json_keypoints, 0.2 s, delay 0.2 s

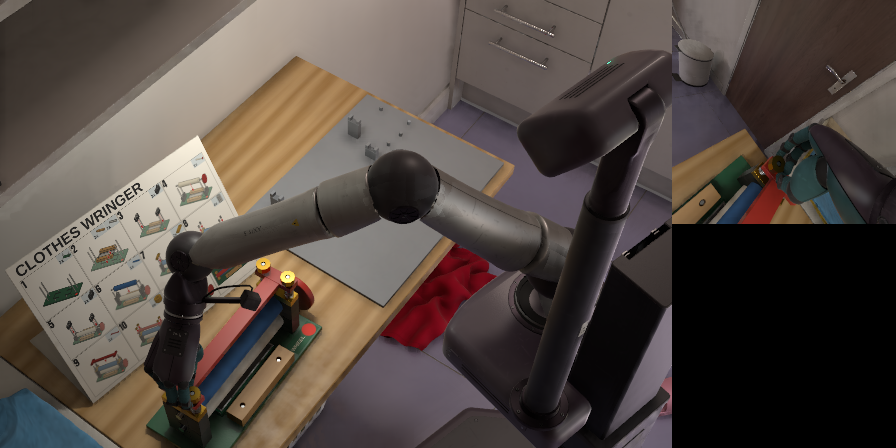R 320 554 174, 1 1 -100, -59 80 1, 8, tips 11 35 123, 23 68 126, 5 49 119, -10 43 55, -22 42 51. Base. Camera -411 838 1534, 49 -39 -78, -62 -78 0
{"arm": {"points": [318.8, 551.9, 294.2, 328.2, 542.2, 174.2, 311.3, 565.0, 174.4], "thumb": [10.6, 35.1, 122.5], "index": [22.8, 68.1, 126.5], "middle": [5.5, 49.0, 119.1], "ring": [-10.4, 43.4, 55.5], "little": [-21.8, 41.9, 50.7]}, "base": [0.0, 0.0, 0.000]}

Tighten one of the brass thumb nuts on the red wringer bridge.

{"arm": {"points": [315.0, 551.2, 293.9, 331.6, 530.8, 173.8, 299.3, 573.8, 174.1], "thumb": [14.6, 24.1, 123.5], "index": [23.1, 69.6, 125.7], "middle": [6.7, 77.8, 125.7], "ring": [-10.3, 41.4, 60.5], "little": [-21.0, 39.7, 55.9]}, "base": [-0.1, 0.1, 0.000]}
